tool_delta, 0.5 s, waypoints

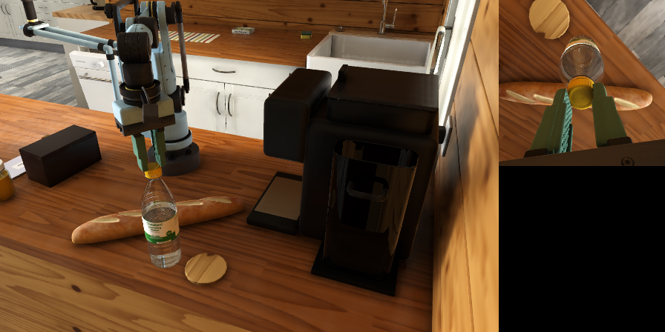R -189 383 666, 0 100 0, -84 0 -54, 24. Camera 633, 0 51 86, 100 1 0

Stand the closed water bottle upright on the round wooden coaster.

R492497491488531514528
